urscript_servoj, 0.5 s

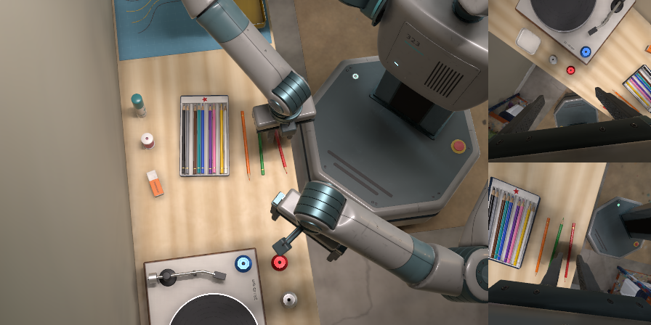R joints 129 39 -124 137 -74 65 34, 419 -193 39, 0 0 -100, -77 63 0, 34. L joints 96 11 -66 86 94 -115 77, 602 -5 170, 0 0 -100, 0 -100 0, 128. Torso joints 515. Camera 894 36 1545, -24 -16 -96, -61 80 2
servoj([2.2580, 0.6805, -2.1725, 2.3887, -1.2874, 1.1317, 0.5983]) # right
rq_move(187) # right
servoj([1.6668, 0.1878, -1.1485, 1.4975, 1.6343, -2.0108, 1.3438]) # left
rq_move(0) # left
set_torso([0.515])

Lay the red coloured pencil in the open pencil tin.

servoj([2.2305, 0.6759, -2.1849, 2.3918, -1.3250, 1.1167, 0.6144]) # right
rq_move(215) # right
